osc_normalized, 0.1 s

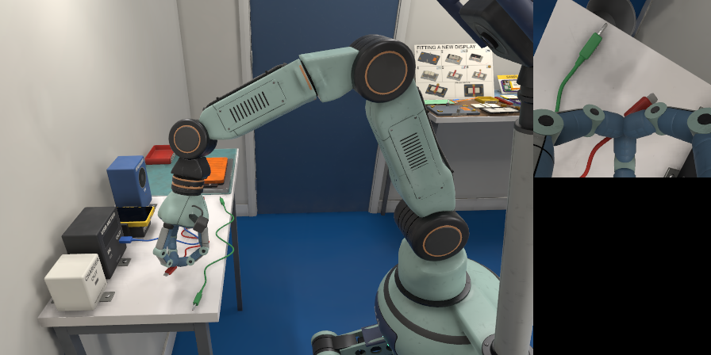R 513 80 49, 20 31 -93, 98 -7 18, 0, tips 0 -5 133, 7 5 131, -6 6 134. Base. Camera 352 607 516, -3 -88 -47, -100 4 -2

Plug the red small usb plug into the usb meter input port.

[0.020, -0.023, 0.006, 0.020, -0.016, -0.157, 0.92, 0.000, 0.000, 0.000, 0.000, 0.000, 0.000, 0.000, 0.000, 0.000, 0.000, 0.000, 0.000]
